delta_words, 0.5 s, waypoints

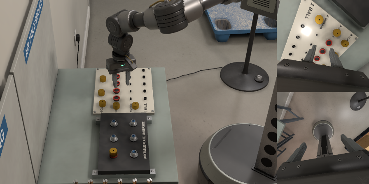R 426 851 1985, 0 100 0, 60 0 80, 110. L -64 1149 1480, 0 100 0, -93 0 -37, 42. Camera 2088, 0 63 78, 100 -1 0

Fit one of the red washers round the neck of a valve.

R right 0 tipaway 0 L left 25 down 20 away 166 tipaway 0
